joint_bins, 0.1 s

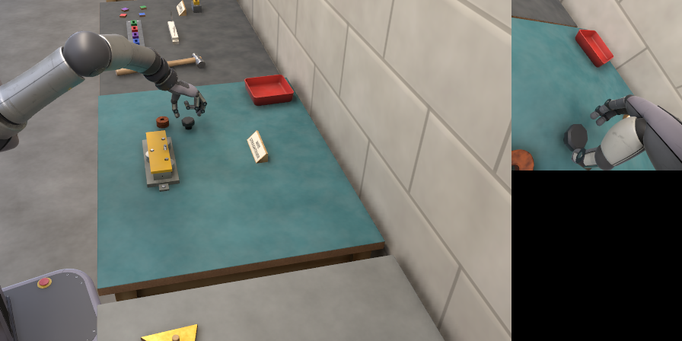R joints 128 19 43 98 83 50 -90, 569 -44 53, 0 0 -100, 98 -17 0, 47, tips 12 10 105, 20 69 106, 5 69 106, -8 34 55. Torso joints 692. Base. Camera 137 -1276 830, 37 70 -60, 89 -46 1

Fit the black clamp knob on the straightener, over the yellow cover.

126 127 127 128 126 127 131 149 128 128 128 128 128 128 128 128 128 128 128 128 128 128 128 128
